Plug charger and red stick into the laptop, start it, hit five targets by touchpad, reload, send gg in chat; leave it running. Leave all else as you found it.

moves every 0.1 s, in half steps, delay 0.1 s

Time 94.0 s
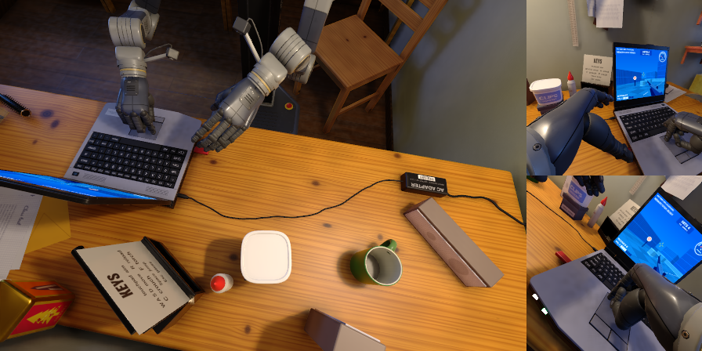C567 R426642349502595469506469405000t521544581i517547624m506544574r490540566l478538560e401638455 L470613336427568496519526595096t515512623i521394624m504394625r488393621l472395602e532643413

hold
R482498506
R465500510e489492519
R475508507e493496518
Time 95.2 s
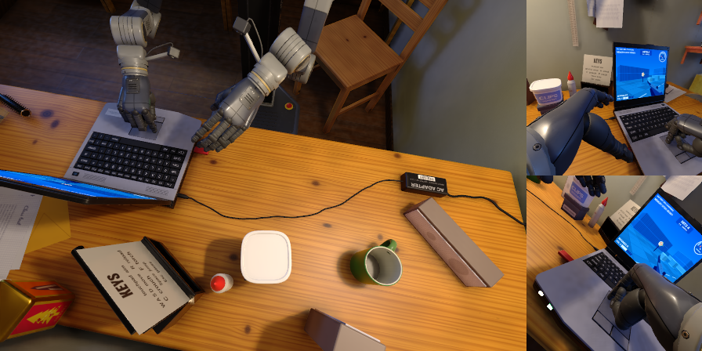C567 R426643351502595469506469405000t521544581i517547624m506544574r490540566l478538560e403638457 L470613336427568496519526595096t515512623i521394624m504394625r488393621l472395602e532642413

R501484502
R501482502
hold
hold
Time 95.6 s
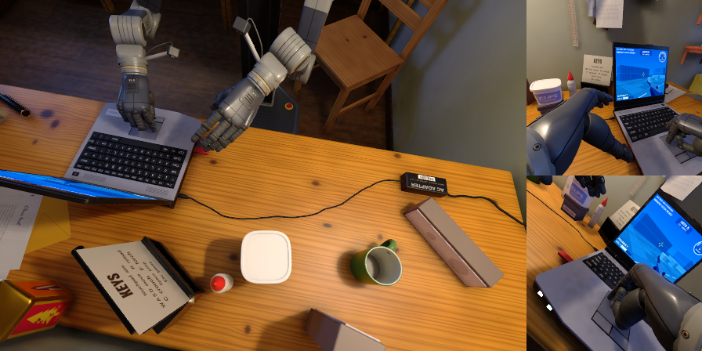C567 R426641351502595469506469405000t521544581i517547624m506544574r490540566l478538560e402638456 L470613336427568496519526595096t515512623i521394624m504394625r488393621l472395602e532642413

hold
R499500466
R495498431
R495496418e464464424
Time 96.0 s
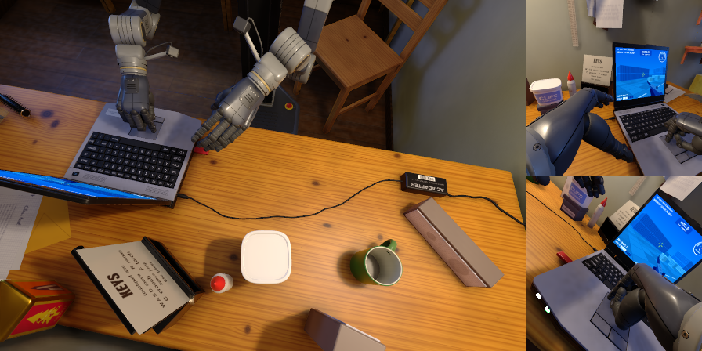C567 R426641350502595469506469405000t521544581i517547624m506544574r490540566l478538560e401637454 L470613336427568496519526595096t515512623i521394624m504394625r488393621l472395602e532642413

R495496418e472462428
R497494424e483466435
R499498437
R500512464
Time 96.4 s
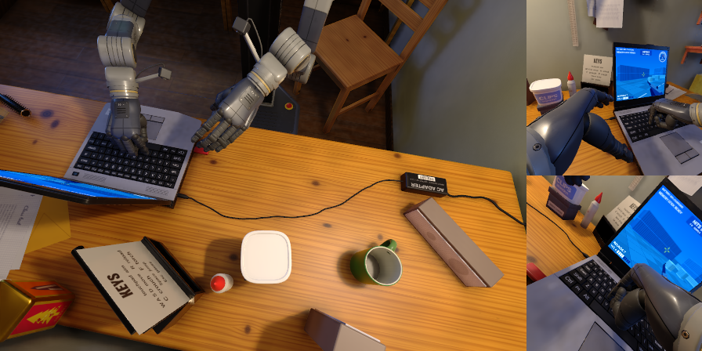C567 R424641332502595470506470405000t521544581i517547624m506544574r490540566l478538560e395629438 L470613336427568496519526595096t515512623i521394624m504394625r488393621l472395602e532642413

R500524490
R501520502
R501506502
R501490502
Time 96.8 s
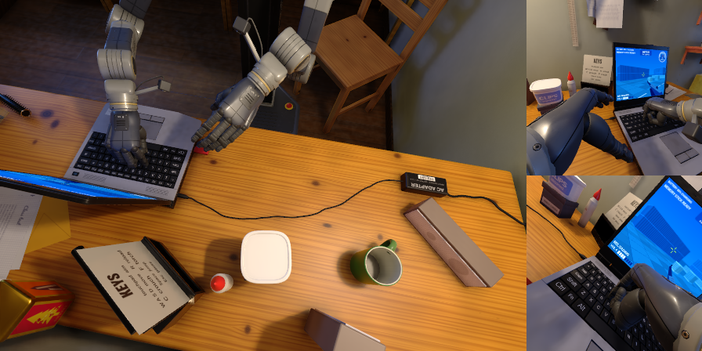C567 R424644325502595469506469405000t521544581i517547624m506544574r490540566l478538560e395629435 L470613336427568496519526595096t515512623i521394624m504394625r488393621l472395602e532642413

R495476504
R461480515
R425490528e474492538
R409496533e473490546
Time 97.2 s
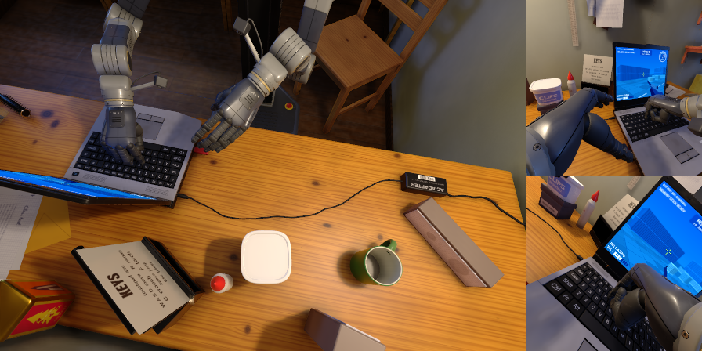C567 R420641326502595469506469405000t521544581i517547624m506544574r490540566l478538560e394628436 L470613336427568496519526595096t515512623i521394624m504394625r488393621l472395602e532642413

R409498533e477490546
R409498533e479490542
R410498531e483490536
R416498529e486490531
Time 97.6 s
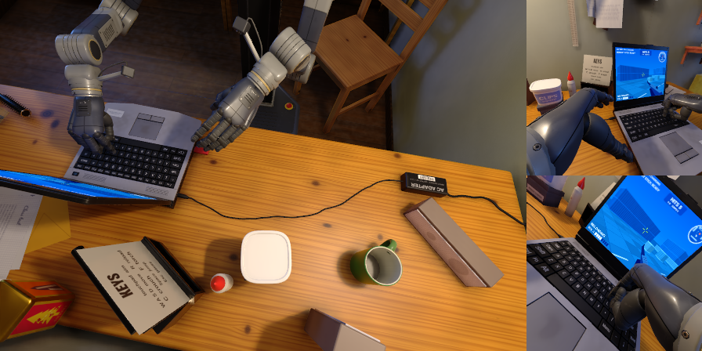C567 R400641333502595469506469405000t521544581i517547624m506544574r490540566l478538560e388626447 L470613336427568496519526595096t515512623i521394624m504394625r488393621l472395602e532643413

R430498524e488490524
R460498513e491492512
R489498506
hold
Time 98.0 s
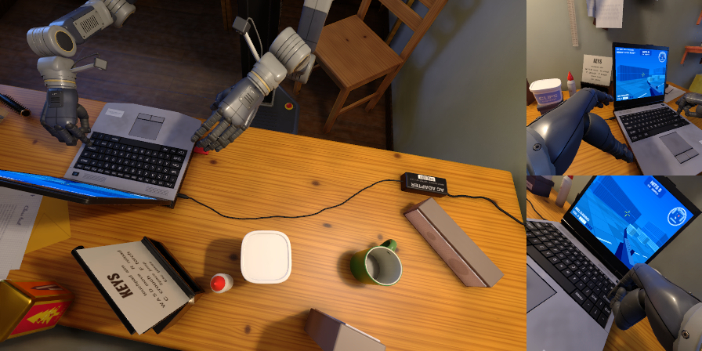C567 R385641338502595469506469405000t521544581i517547624m506544574r490540566l478538560e386624452 L469613336427568496519526595096t515512623i521394624m504394625r488393621l472395602e532642413

hold
hold
hold
hold
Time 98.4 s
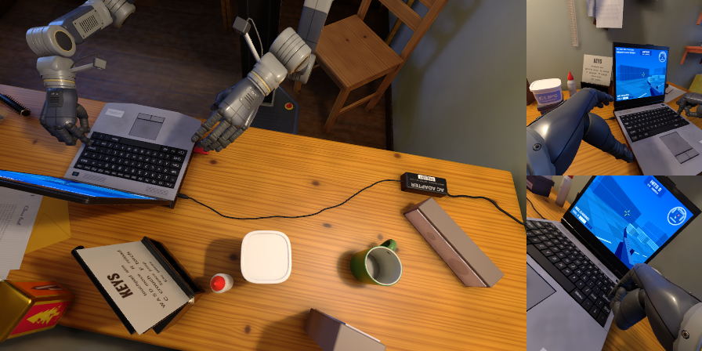C567 R385641338502595469506469405000t521544581i517547624m506544574r490540566l478538560e386624452 L470613336427568496519526595096t515512623i521394624m504394625r488393621l472395602e532642413

hold
R504498502
hold
R503498500
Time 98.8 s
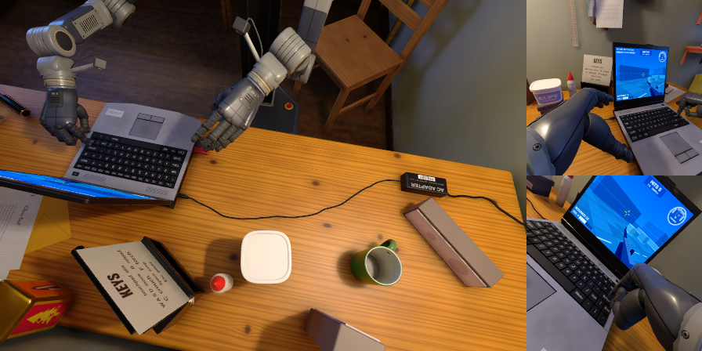C567 R385641338502595469506469405000t521544581i517547624m506544574r490540566l478538560e386624452 L470613336427568496519526595096t515512623i521394624m504394625r488393621l472395602e532642413

hold
R501506502
R501520502
R501524502
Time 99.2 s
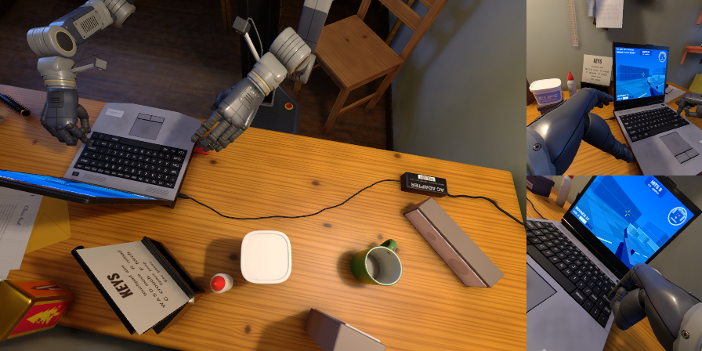C567 R385641338502595469506469405000t521544581i517547624m506544574r490540566l478538560e386624452 L470613336427568496519526595096t515512623i521394624m504394625r488393621l472395602e532642413

R501512502
R501498502
R501482502
R520476497
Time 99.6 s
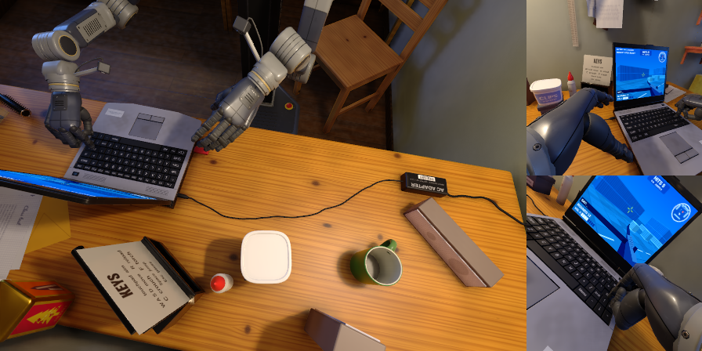C567 R385644338502595469506469405000t521544581i517547624m506544574r490540566l478538560e387625453 L470613336427568496519526595096t515512623i521394624m504394625r488393621l472395602e532642413

R554484491
R579492487
R585496485e512508476
R585498485e510508474
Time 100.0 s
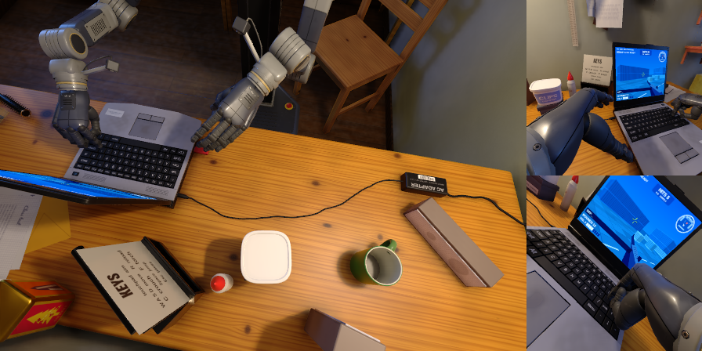C567 R395641336502595469506469405000t521544581i517547624m506544574r490540566l478538560e388626450 L470613336427568496519526595096t515512623i521394624m504394625r488393621l472395602e532642413

R583498486e515510471
R579498487e518510468
R573500486e518508468
R554508491e516508478
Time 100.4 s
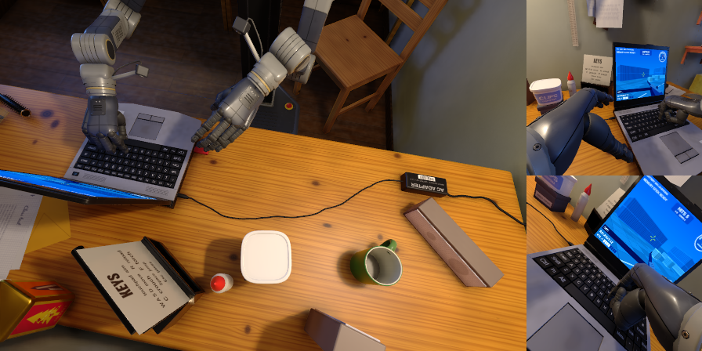C567 R413640333502595469506469405000t521544581i517547624m506544574r490540566l478538560e391628444 L470613336427568496519526595096t515512623i521394624m504394625r488393621l472395602e532643413

R525522496
R506524501
R500512503
R500498503
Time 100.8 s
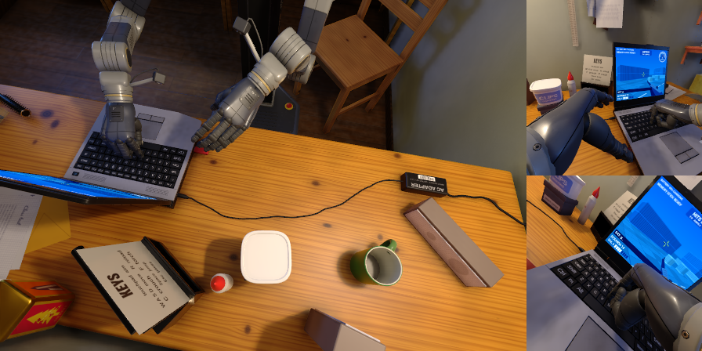C567 R420644331502595469506469405000t521544581i517547624m506544574r490540566l478538560e395630442 L470613336427568496519526595096t515512623i521394624m504394625r488393621l472395602e532643413

R498482501
hold
R501506502
R502520503
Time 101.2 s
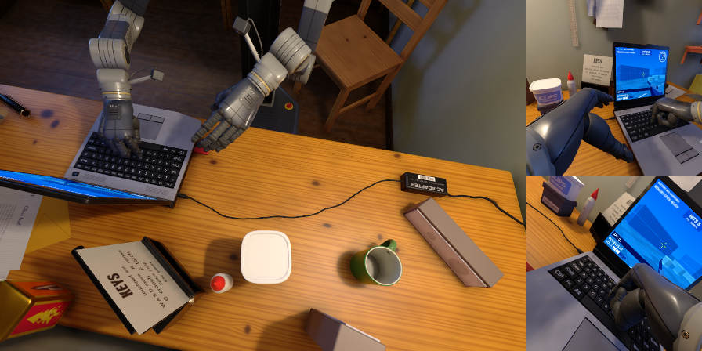C567 R420642331502595469506469405000t521544581i517547624m506544574r490540566l478538560e394630441 L470613336427568496519526595096t515512623i521394624m504394625r488393621l472395602e532643413

R501512502
R501498502
R500482500
R482474503
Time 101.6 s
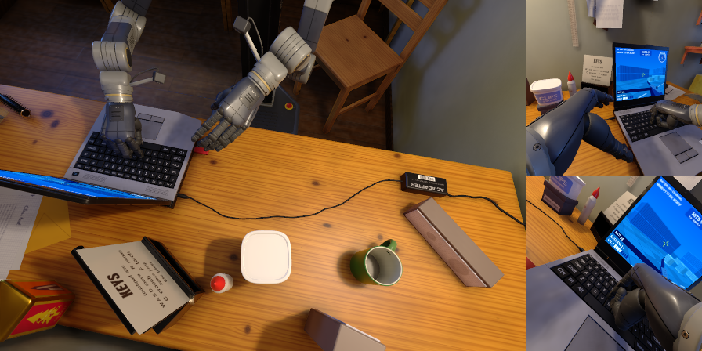C567 R420644331502595469506469405000t521544581i517548624m506544574r490540566l478538560e395631442 L470613336427568496519526595096t515512623i521394624m504394625r488393621l472395602e532643413

R449484512e478484517
R425494518e476484531
R419498520e479486532
R421498518e481488527
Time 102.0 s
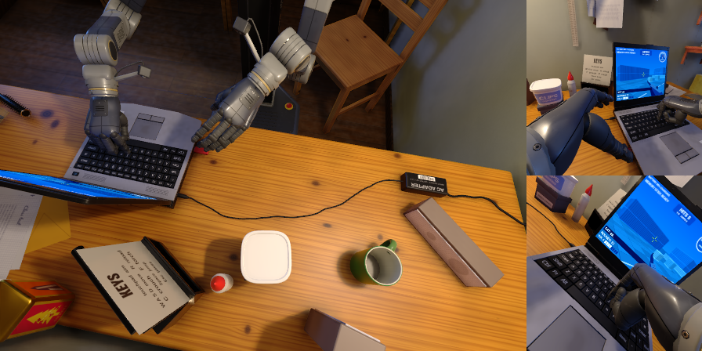C567 R410641333502595469506469405000t521544581i517547624m506544574r490540566l478538560e391628445 L470613336427568496519526595096t515512623i521394624m504394625r488393621l472395602e532642413

R419498517e481486525
R424498516e483486521
R431498515e488488517
R451496512e490490510
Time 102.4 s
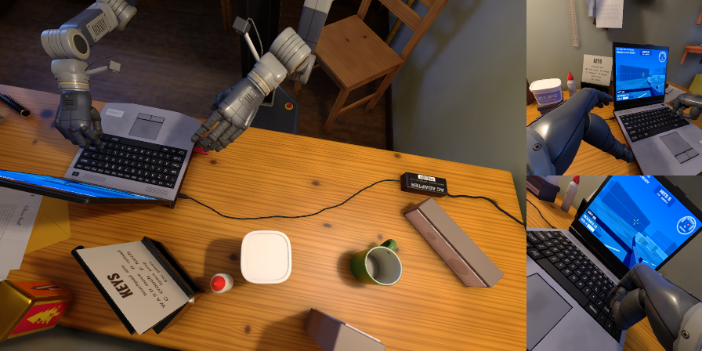C567 R392641337502595469506469405000t521544581i517547624m506544574r490540566l478538560e387625451 L470613336427568496519526595096t515512623i521394624m504394625r488393621l472395602e532643413

R479496506
hold
hold
R504514502
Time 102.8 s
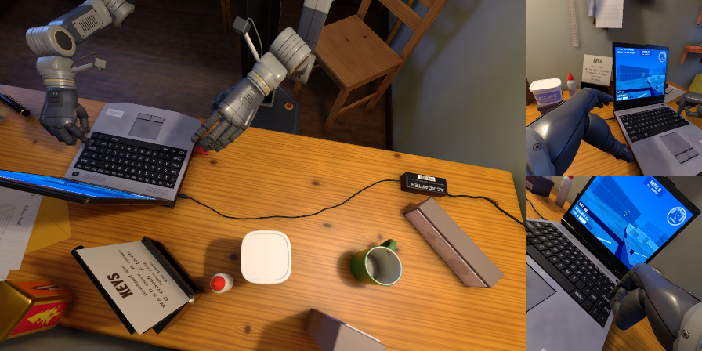C567 R385641338502595469506469405000t521544581i517547624m506544574r490540566l478538560e386624452 L470613336427568496519526595096t515512623i521394624m504394625r488393621l472395602e532643413

R504528502
R501522502
R501506502
R501490502
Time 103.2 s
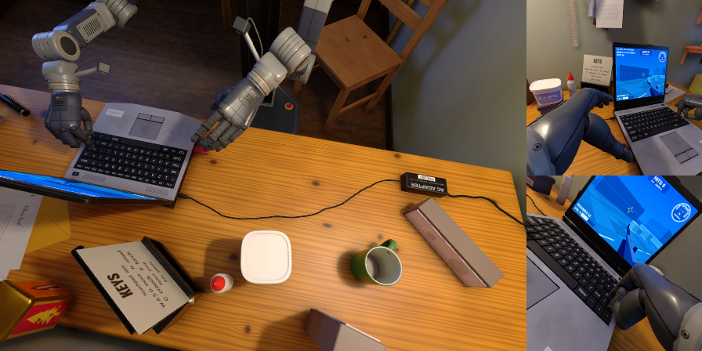C567 R385644338502595469506469405000t521544581i517547624m506544574r490540566l478538560e387625453 L470613336427568496519526595096t515512623i521394624m504394625r488393621l472395602e532643413

R501472502
R502450509
R500434520
R499434544e483478523
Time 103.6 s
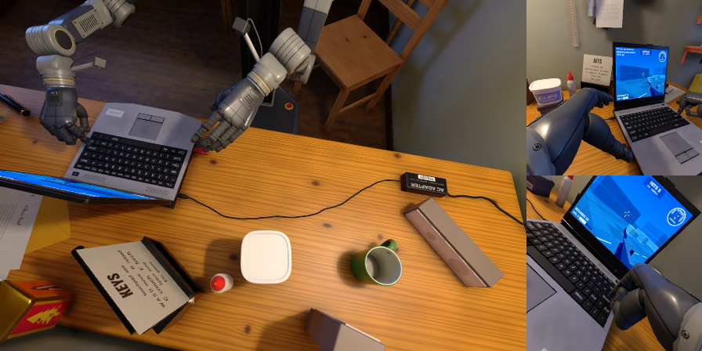C567 R385638339502595469506469405000t521544581i517547624m506544574r490540566l478538560e385623452 L469613336427568496519526595096t515512623i521394624m504394625r488393621l472395602e532643413

R499440564e486486541
R498446575e494492548
R496452574e498496547
R497464558e500496536
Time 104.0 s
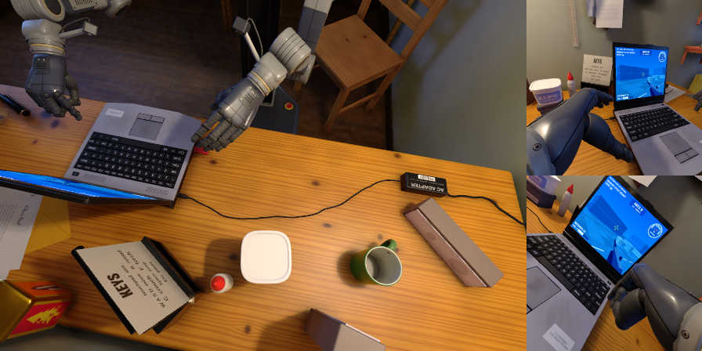C567 R385625351502595469505469405000t521544581i517547624m506544574r490540566l478538560e383620460 L470613336427568496519526595096t515512623i521394624m504394625r488393621l472395602e532643413

R499476538e500496523
R500486520e499496511
hold
hold
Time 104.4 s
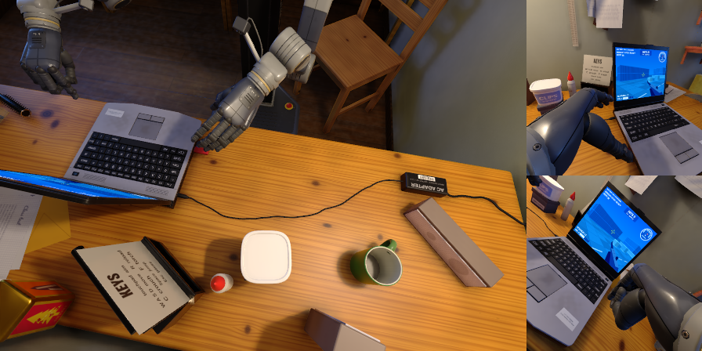C567 R384620360502595469506469405000t521544581i517547624m506544574r490540566l478538560e383620466 L470613336427568496519526595096t515512623i521394624m504394625r488393621l472395602e532642413

hold
hold
Rt500501506i499509502m500500504r500500501
Rt498493527i499526505m499501520r500498513l501499505
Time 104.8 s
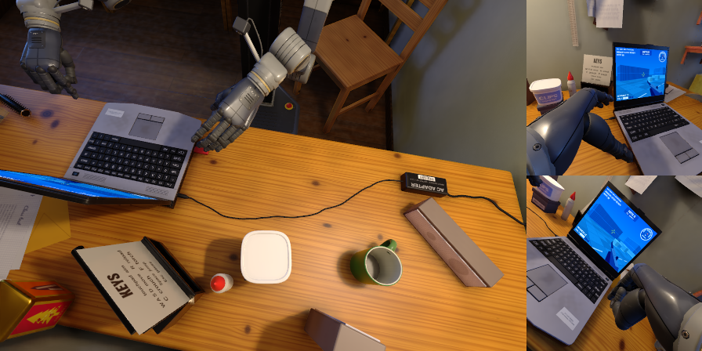C567 R384620360502595469506469405000t521544581i517547624m506544574r490540566l478538560e383620466 L470613336427568496519526595096t515512623i521394624m504394625r488393621l472395602e532642413

Rt496470542i501541503m498528544r498512541l500501527
Rt495447535i503546499m498554545r497544553l497525546
Rt496452518i504536496m499553529r497561541l493560538
Rt498470502i503524495m500535508r499551516l494563516
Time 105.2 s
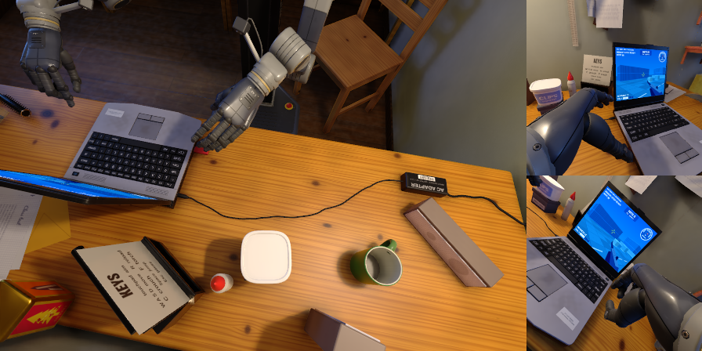C567 R384620360502595469506469405020t518530615i517576629m505554608r489542594l479536576e383620466 L470613336427568496519526595096t515512623i521394624m504394625r488393621l472395602e532642413

Rt499488498m500518500r501529501l498539499
Rr501513498l500514495
Rl501504498
Rl500504498
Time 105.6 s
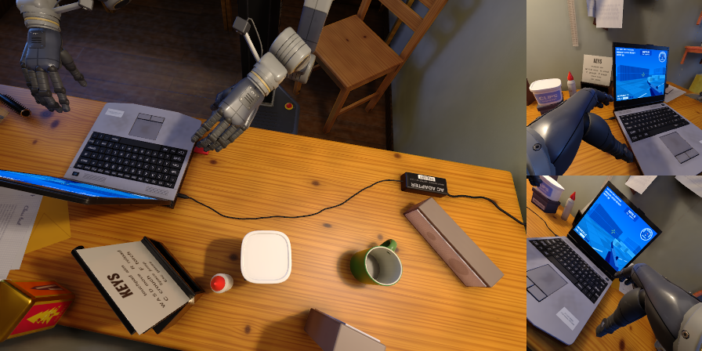C567 R384620360502595469506469405096t515489623i521604625m504605625r488604622l472600604e383620466 L470613336427568496519526595096t515512623i521394624m504394625r488393621l472395602e532642413

hold
hold
hold
hold
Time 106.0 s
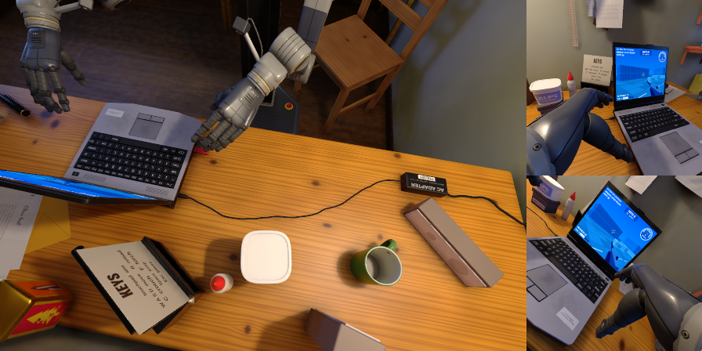C567 R384620360502595469506469405096t515488623i521604625m504606625r488606622l472604602e383620466 L470613336427568496519526595096t515512623i521394624m504394625r488393621l472395602e532642413

hold
hold
hold
hold
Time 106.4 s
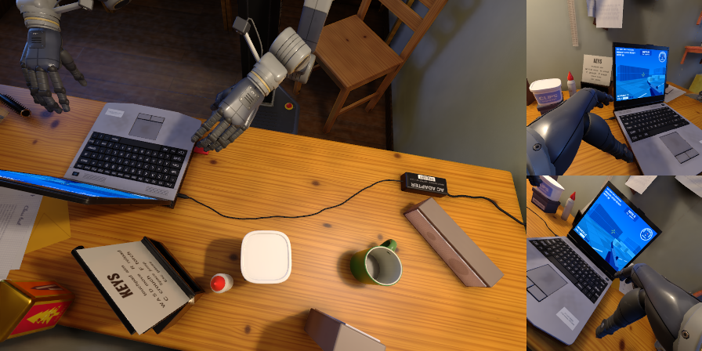C567 R384620360502595469506469405096t515488623i521604625m504606625r488606622l472604602e383620466 L470613336427568496519526595096t515512623i521394624m504394625r488393621l472395602e532642413

hold
hold
hold
hold
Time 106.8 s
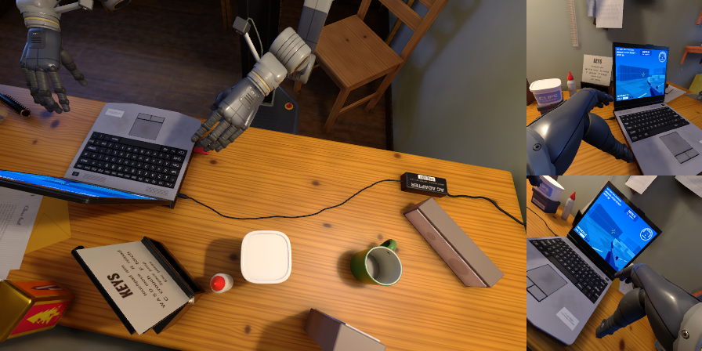C567 R384620360502595469506469405096t515488623i521604625m504606625r488606622l472604602e383620466 L470613336427568496519526595096t515512623i521394624m504394625r488393621l472395602e532642413

done
